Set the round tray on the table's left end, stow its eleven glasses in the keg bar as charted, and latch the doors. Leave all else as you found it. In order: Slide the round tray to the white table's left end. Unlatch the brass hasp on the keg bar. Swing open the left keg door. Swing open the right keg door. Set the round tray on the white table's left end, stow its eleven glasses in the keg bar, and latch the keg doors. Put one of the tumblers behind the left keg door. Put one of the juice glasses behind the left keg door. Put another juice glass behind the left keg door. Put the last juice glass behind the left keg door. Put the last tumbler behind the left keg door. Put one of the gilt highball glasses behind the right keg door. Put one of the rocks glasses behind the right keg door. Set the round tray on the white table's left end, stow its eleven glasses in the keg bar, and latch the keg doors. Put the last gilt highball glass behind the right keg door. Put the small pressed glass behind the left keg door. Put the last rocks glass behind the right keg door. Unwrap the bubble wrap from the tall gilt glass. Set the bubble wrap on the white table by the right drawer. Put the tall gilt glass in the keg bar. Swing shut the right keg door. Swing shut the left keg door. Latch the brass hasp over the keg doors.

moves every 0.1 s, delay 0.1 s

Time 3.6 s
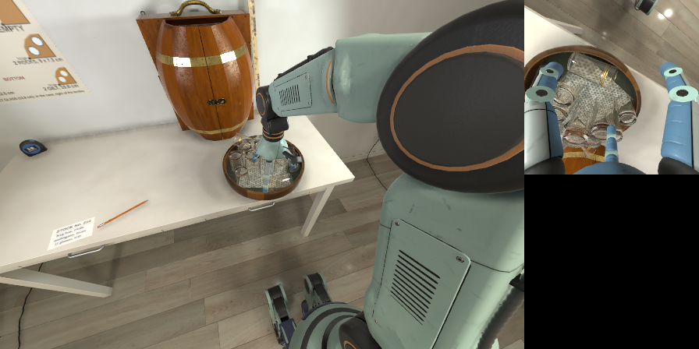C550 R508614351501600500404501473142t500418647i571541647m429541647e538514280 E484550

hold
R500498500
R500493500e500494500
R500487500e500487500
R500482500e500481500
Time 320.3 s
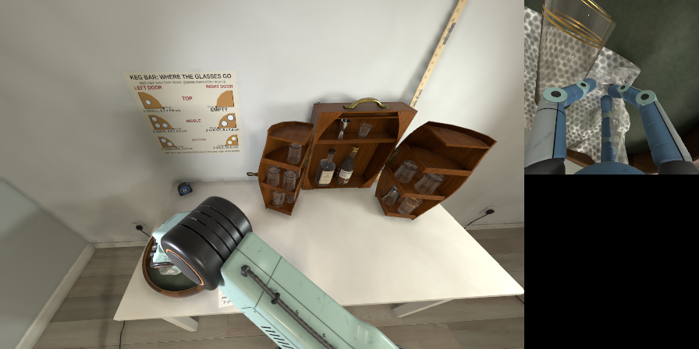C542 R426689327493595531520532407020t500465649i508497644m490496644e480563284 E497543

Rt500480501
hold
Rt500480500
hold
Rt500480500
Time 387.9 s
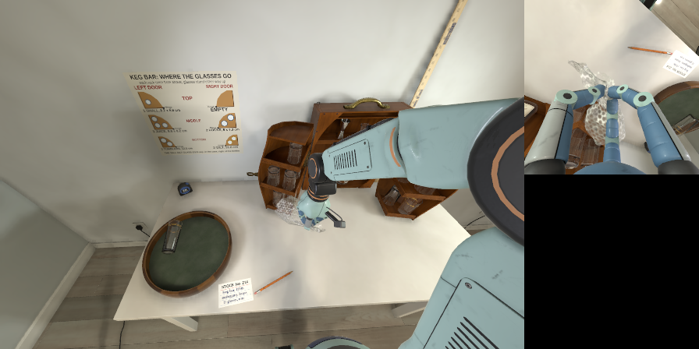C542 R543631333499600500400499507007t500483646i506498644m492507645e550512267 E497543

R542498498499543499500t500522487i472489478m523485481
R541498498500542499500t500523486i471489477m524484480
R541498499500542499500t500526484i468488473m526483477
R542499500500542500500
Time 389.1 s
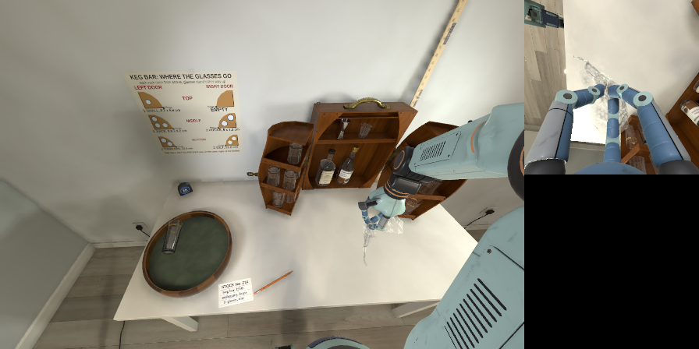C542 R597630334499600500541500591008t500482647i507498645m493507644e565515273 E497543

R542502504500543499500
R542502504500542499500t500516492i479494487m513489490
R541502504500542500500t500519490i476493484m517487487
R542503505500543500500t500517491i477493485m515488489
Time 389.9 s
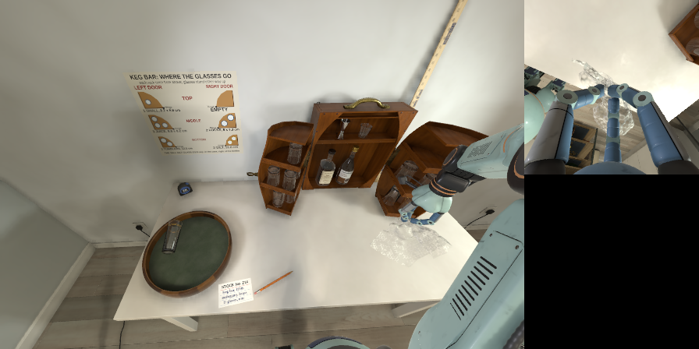C542 R634632338500600500599500487007t500483647i508497645m495507644e584525283 E497543

R540504507500542500500t500527484i466488472m524482478
R541504507500543499500t500525486i468489476m521483481
R541504507500543499500t500527484i465488472m524482478
R541504508500543500500
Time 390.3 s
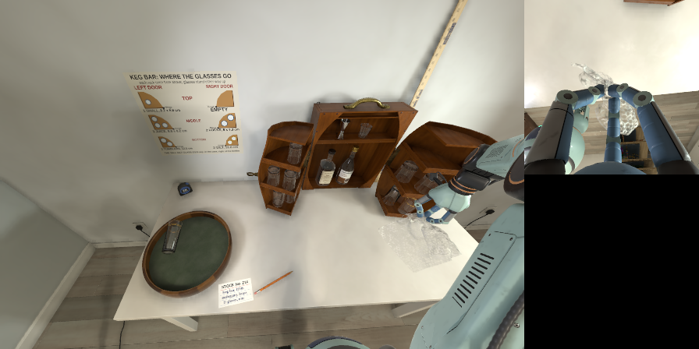C543 R651634341500600500572500430007t500483647i508497645m496507644e594534287 E497543

R540505508500542500500t500525485i467489475m521483481
R538504507500540499500t500521489i471492481m516485486
R523503504500525499500t500523487i469490477m519484483
R507501501i470491478m518484484
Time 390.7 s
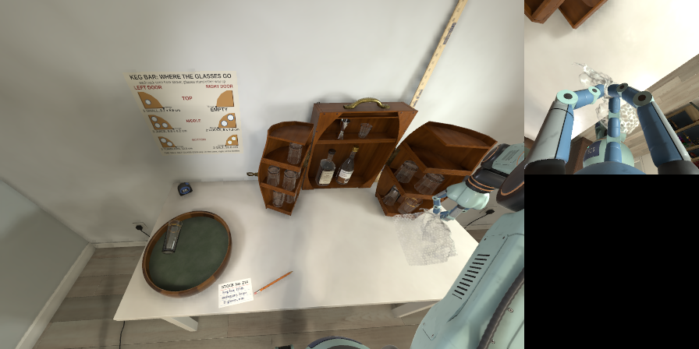C543 R666635344500600500527500404007t500483647i508497645m496508643e604544290 E497543

Rt500520489i472492482m515486487
Rt500514493i479496489m508490493
R500500500500500500500t500513494i480497490m507491494
hold
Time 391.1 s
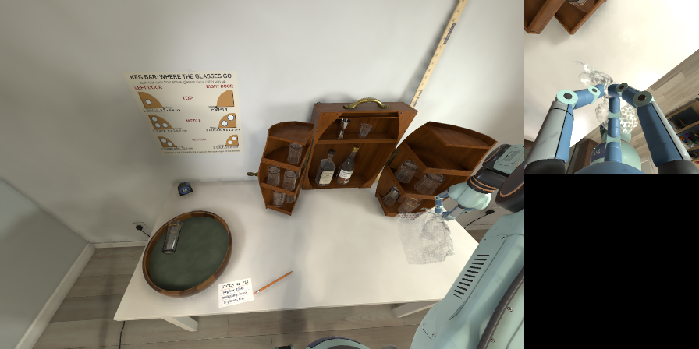C542 R666635344500600500526500403008t500482647i509497646m495508644e604544291 E497543

hold
Rt500514493
hold
hold
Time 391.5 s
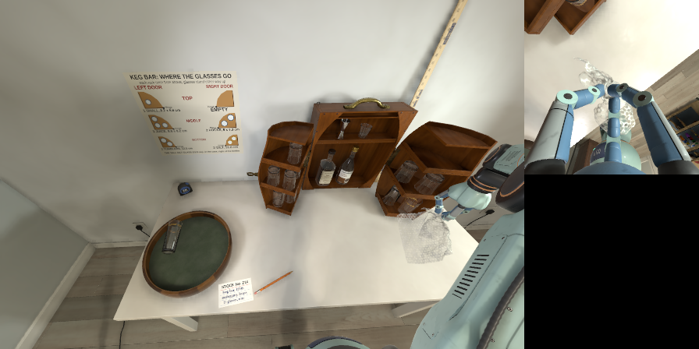C542 R666635344500600500526500403008t500482647i509497646m495508644e604544291 E497543

hold
hold
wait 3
R504503500500513500500
R508506500500526500500
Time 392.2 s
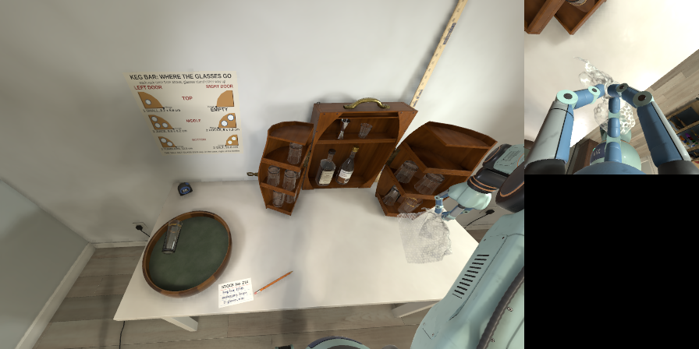C542 R666635344500600500524500403008t500482647i509497646m495508644e604544291 E497543

R510508500500531500500
R510510500500531500500
R509515499500530500500
R509520497500528500500
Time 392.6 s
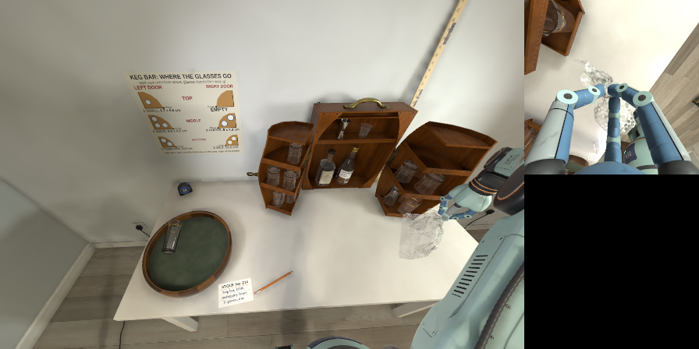C542 R670639344500600500479500402008t500482647i509497646m495508644e608548292 E497543

R508525496500527500500
R507528496500524500500
R505532494500520500500
R504532491500515500500
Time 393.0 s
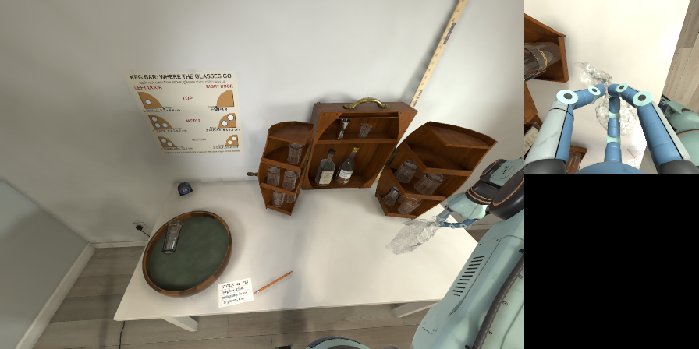C542 R674650342500600500444500417008t500482647i509497646m496508644e612554293 E497543

R501530489500509500500
R499530488500505499500
R499530487500504499500
R499530487500504500500
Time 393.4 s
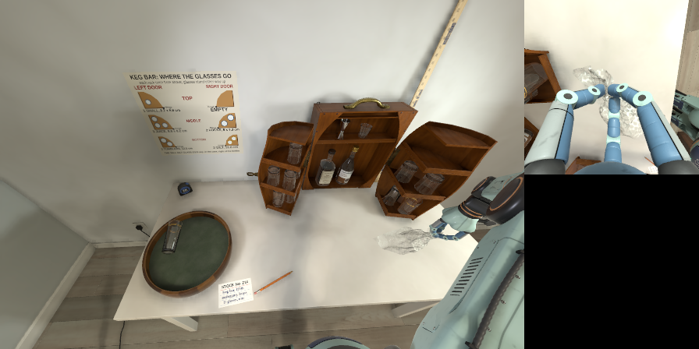C542 R674664337500600500434500425008t500482647i509497646m496508644e614558293 E497543

R499529487500503500500
R499526488500502500500
R498521490501502500500
R498518490
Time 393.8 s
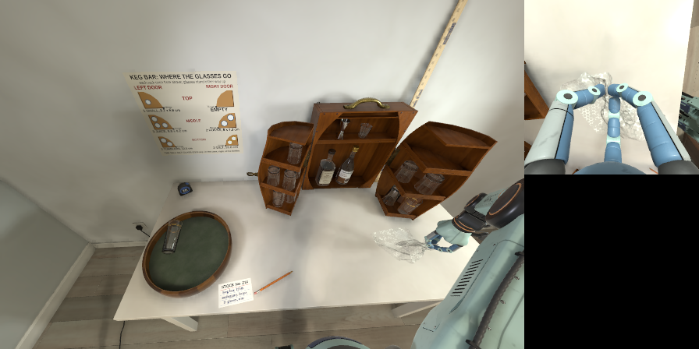C542 R673676332499600500430500428008t500482647i509497646m495508644e617561292 E497543

R499515490500501499500
R498515490
R498515491500501500500
R498515491500502500500
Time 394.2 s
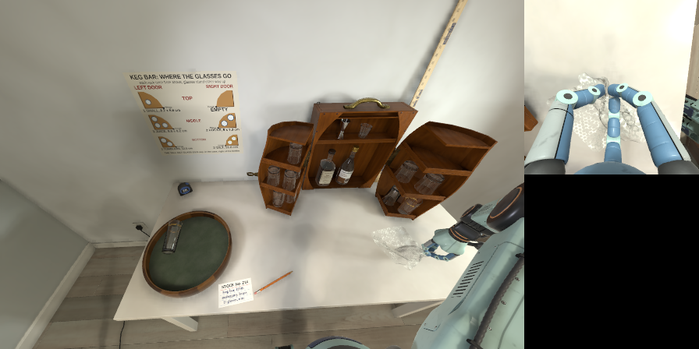C542 R672683328500600500429500429008t500482647i509497646m495508644e618563292 E497543

R499515491
R498514491500501500500
R499509494
hold
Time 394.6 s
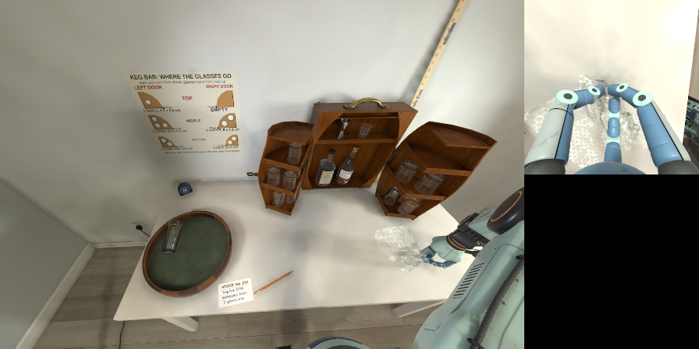C542 R672689324500600500428500431008t500482647i509497646m495508644e620565291 E497543

hold
hold
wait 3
R501502505500502500500
R501503510500503500500
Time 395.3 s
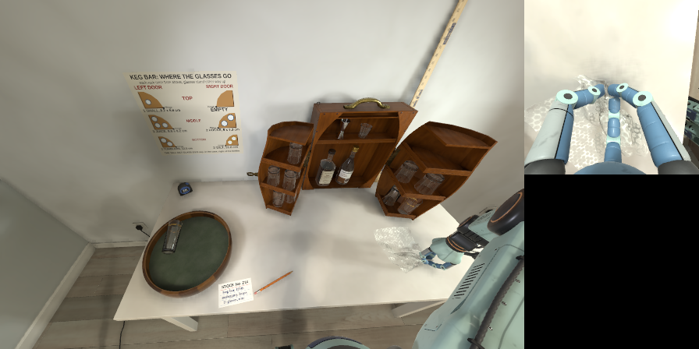C542 R672689324500600500428500431008t500482647i509497646m495508644e620565292 E497543

R501504512500503500500
R502504511500503500500t500517492i476495486m511488491
R501503507t500519490i473493483m514487488
R501502503500501500500t500522488i471491480m517485486
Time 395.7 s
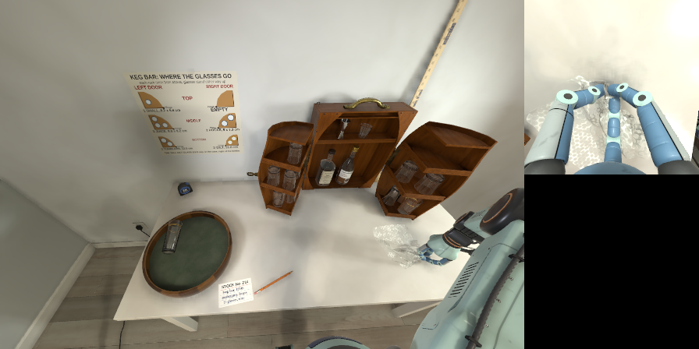C542 R673690328500600500425500434008t500483647i509497646m496508643e620568294 E497543

Rt500524486i468490476m520483483
Rt500526484i465488472m522482479
Rt500527483i464487471m523481478
Rt500513492i475494484m509490493
Rt500486500i503510501m490501501
hold
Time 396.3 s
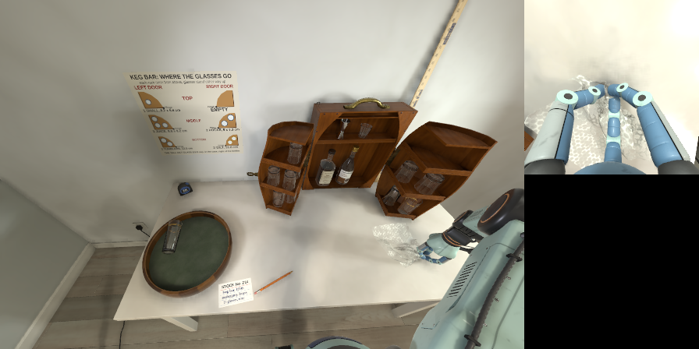C542 R673690329500600500424500435008t500482646i509496646m496507643e620568294 E497543

Rt500484500i504511500m489502501
Rt500484501i505508500m488504503
Ri507505499m488506503
Ri509505500m488507503
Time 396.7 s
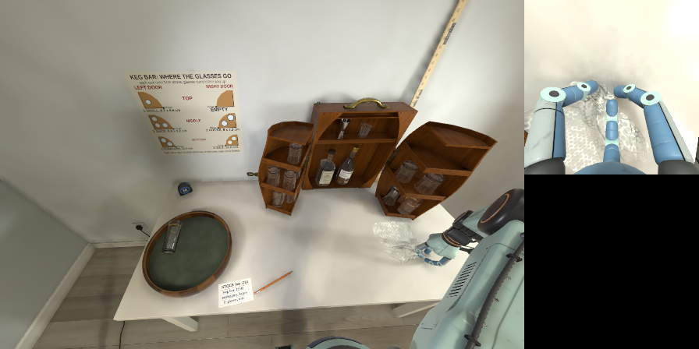C542 R673690329500600500424500435027t500465646i513507645m486508644e620568294 E497543

Ri510506501m488508503
Ri511506501m488508502
Ri512507501m488508502
Ri512507500m488508501
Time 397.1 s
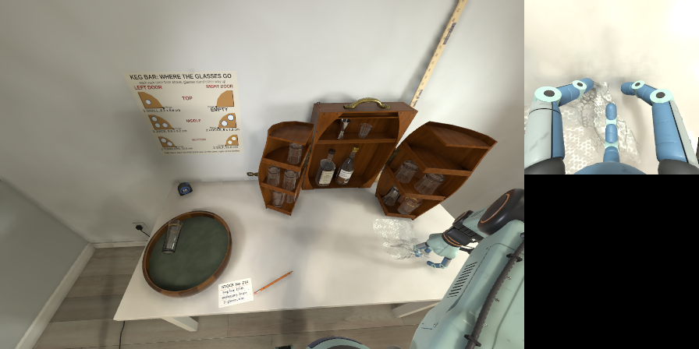C542 R673690329500600500424500435046t500461646i524514646m476513645e620568294 E497543

Ri509505500m489507501
hold
hold
hold
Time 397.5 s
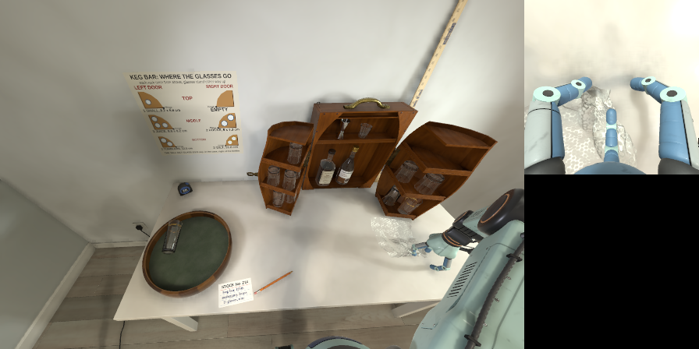C542 R673690329500600500424500435063t500459647i535520646m467519646e620568294 E497543

R500495499t500496500i504502500m494504501
R502488499m493504501
R503484498500499500500
R503481497500498500500m499501500
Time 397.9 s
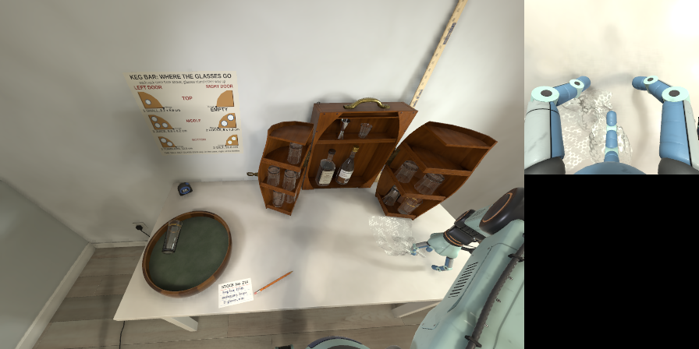C543 R673687328500600500424500434072t500456647i538522646m461522647e619565293 E497543

R504477495500496500500
R505473494500494500500
R505469492500492500500
R505467491499491500500
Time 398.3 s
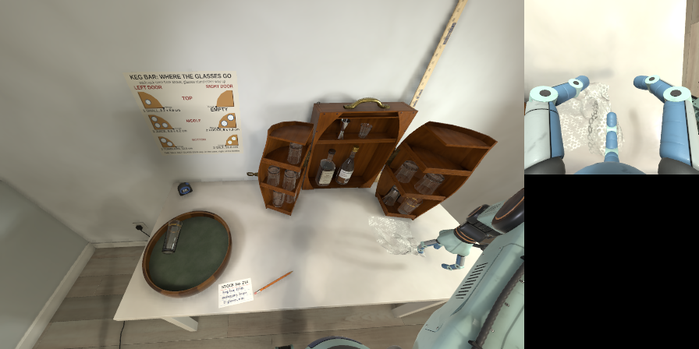C543 R675676326500600501429501429074t500455647i538522646m460523647e617558289 E497543

R503464491499488500500
R501461491500486500500
R500458491500484500500
R499461491500484500500
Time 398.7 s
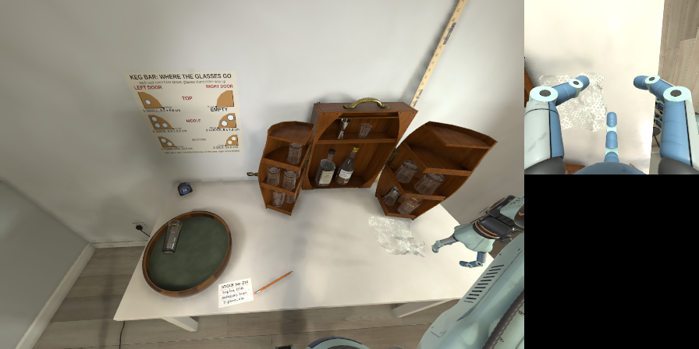C543 R676660322500600500444501417074t500455647i538522646m460523647e613548284 E497543

R499475495500490500500
hold
R500500500499500501500
hold
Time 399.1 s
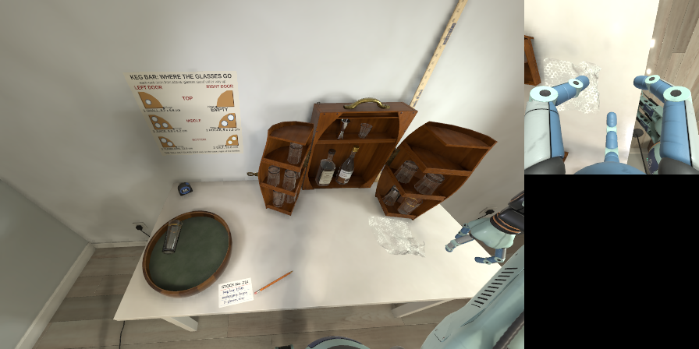C542 R676651320500600500454501411074t500455647i538522646m460523647e612544283 E497543

hold
R490513514
R480526527
R476532533
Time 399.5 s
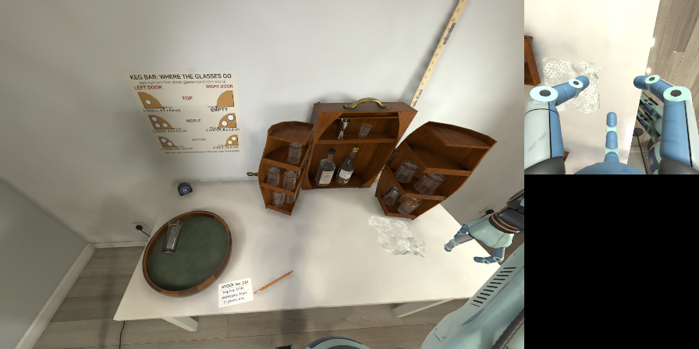C542 R673655324500600500454500411074t500455647i538522646m461523647e611547287 E497543

R477531532
R477531530
R477530528
R480529525
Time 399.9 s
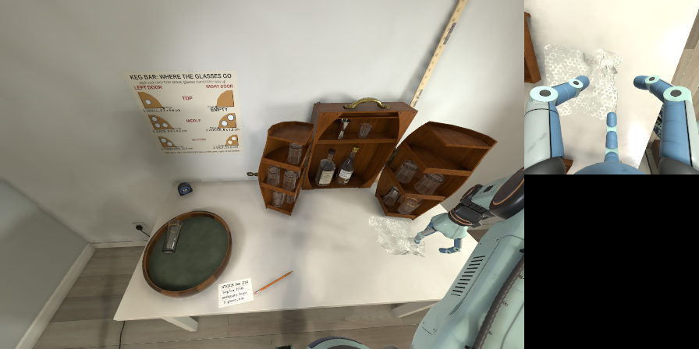C542 R663668338500600499454500411074t500455647i538522646m461523647e609554296 E497543

R483529521
R487528516
R490527512
R493524509
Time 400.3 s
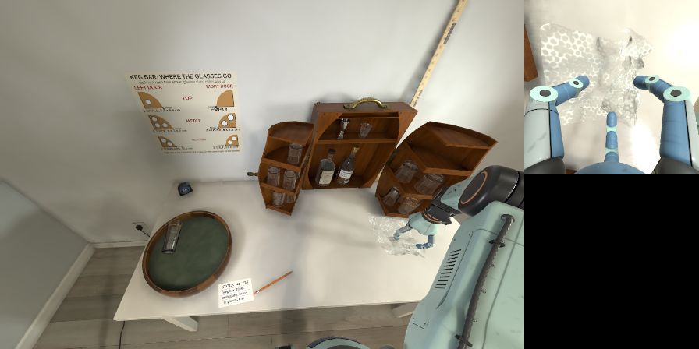C543 R656681346500600500454500411074t500455647i538522646m461523647e608563302 E497543

R496520505
R498518502
R499516500
R500510493i501501501
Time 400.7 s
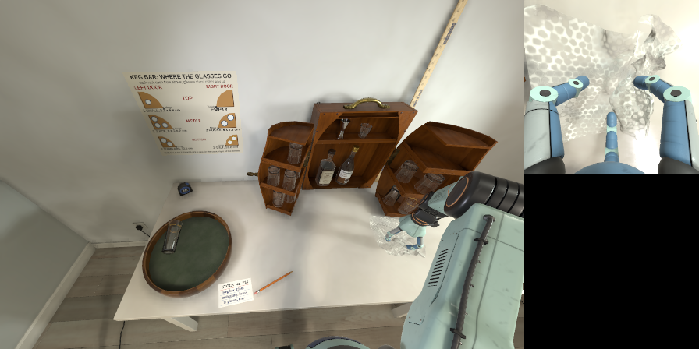C542 R655689348500600500454500411074t500455647i538522646m461523647e609568304 E497543

R501504486
R502503481
R501503480m501500500
R501503480i503503501
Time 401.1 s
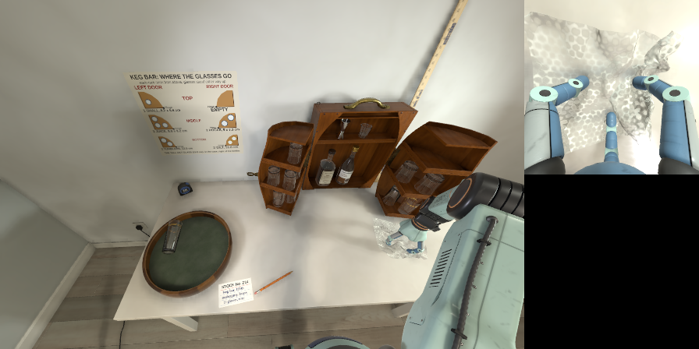C542 R655690343500600500454500411072t500455647i537521646m460522646e610565302 E497543

R501502482
R501493488i504504502
R500483494
R497473495i502502500
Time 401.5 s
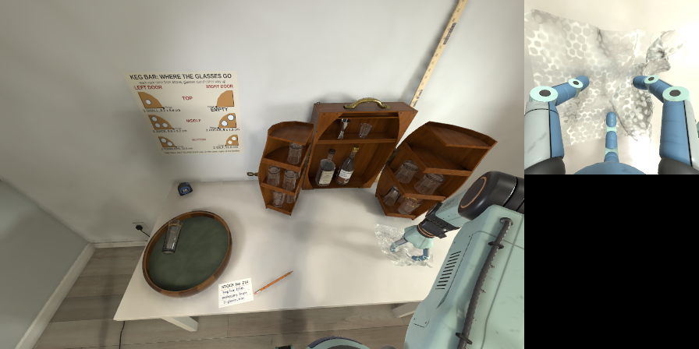C543 R655688337500600500454500411075t500455647i540523647m461522646e610560299 E497543

R494468493i499499499
R492464489
R490461485
R488460483i499499500
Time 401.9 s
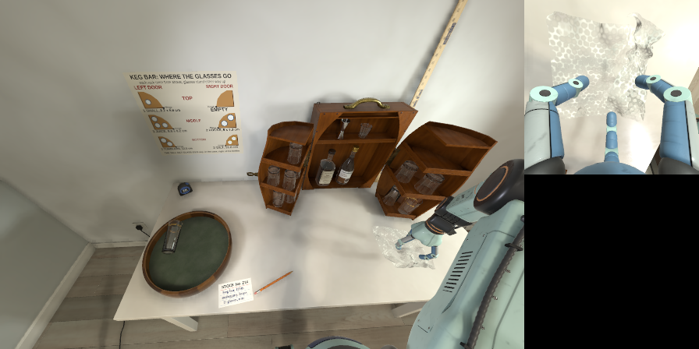C543 R653674333500600500454500411074t500455647i540523647m461522646e605547293 E497543

R487459483
R487459483
R488462484
R492476490
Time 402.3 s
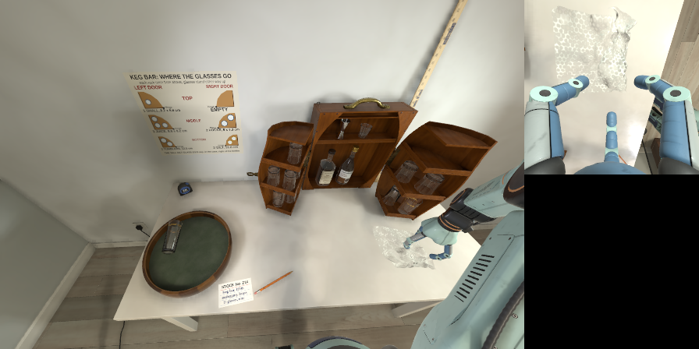C543 R647657325500600500454501411074t500455647i539522647m461522646e596533285 E497543

hold
R501500500
hold
R500500500
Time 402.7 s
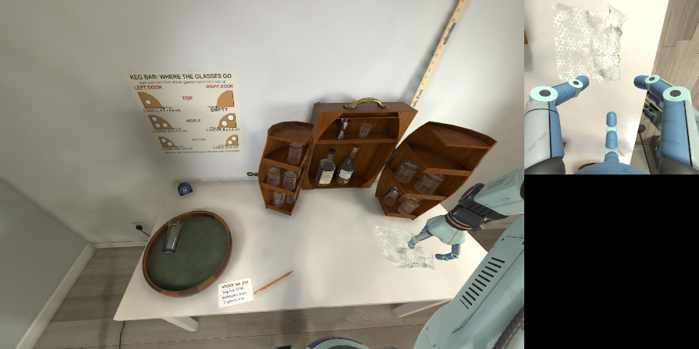C543 R646653324500600500454500411074t500455647i539522647m461522646e595532284 E497543

hold
R488501504499497501500
R467503509498492502500
R451504511497488502500
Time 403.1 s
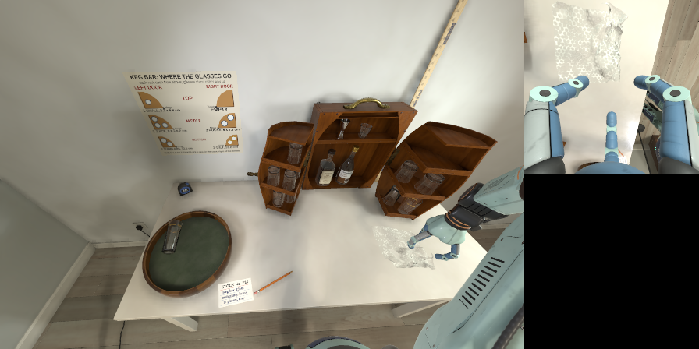C542 R642653325499600499457499410074t500455647i539522647m461522646e592531285 E497543

R445504510496486502500
R446504508496486503500
R446504507496486503500
R446504506497486503500
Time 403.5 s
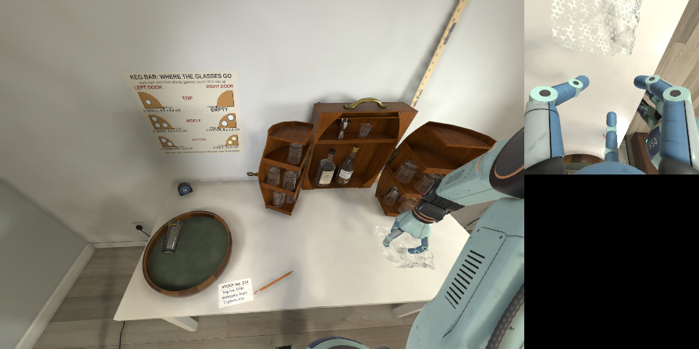C543 R619655329497600493477492403074t500455647i539522647m461522646e582528288 E497543

R445504506497486503500
R445504505497486503500
R446504505498486503500
R446504505498486503500
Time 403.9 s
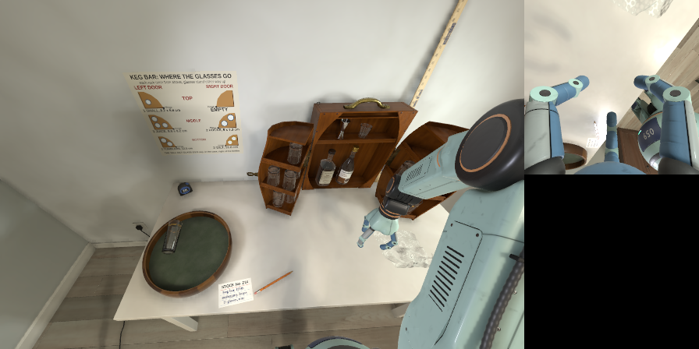C543 R595656331496599488498487401074t500455647i539522647m461522646e571526291 E497543

R446504505498486503500
R446504505499486503500
R446503505499486502500
R446503505499486502500
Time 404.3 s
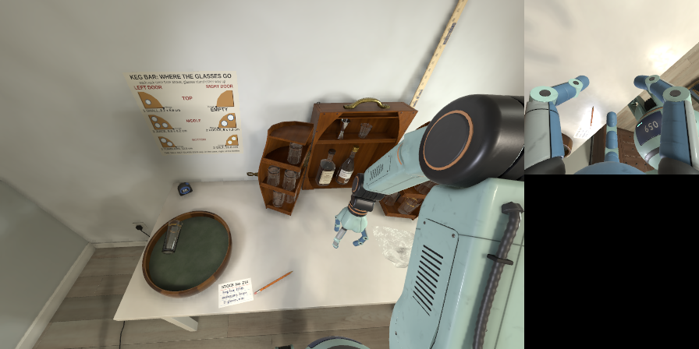C543 R571658333496599484520485403074t500455647i539522647m461522646e560526294 E497543

R445504505500486503500
R445504504500486503500
R445503504500486502500
R445503504501486502500
